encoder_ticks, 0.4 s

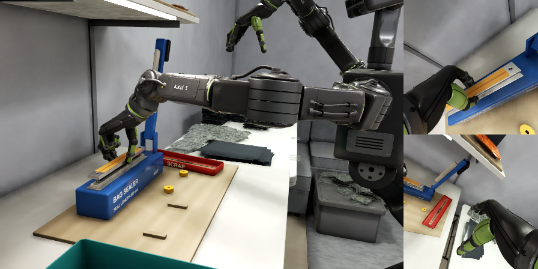R joints 138 5 -84 81 -82 98 -103, 423 69 405, 0 0 -100, 100 0 0, 96, tips 15 -12 123, 21 106 124, 4 106 125, -13 107 122, -28 104 102. L joints 106 68 -106 83 76 -55 36, 593 463 114, 2 -3 -100, -97 -25 -1, 25, tips 15 -25 124, 23 -64 126, 6 -65 125, -10 -42 56, -22 -42 51. Torso joints 324. Base. Camera 39 1050 385, 46 -85 -25, -87 -48 4
3613,2105,1097,2973,1117,3168,881,96,15,-12,123,21,106,124,4,106,125,-13,107,122,-28,104,102,3255,2824,844,2993,2918,1418,2452,25,15,-25,124,23,-64,126,6,-65,125,-10,-42,56,-22,-42,51,324,0,0,2048

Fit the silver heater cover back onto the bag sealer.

3613,2105,1097,2974,1117,3168,881,96,15,-12,123,21,106,124,4,106,125,-13,107,122,-28,104,102,3243,2823,844,2990,2918,1430,2448,10,17,-46,118,22,-52,121,6,-55,121,-11,-42,56,-21,-42,51,324,0,0,2048
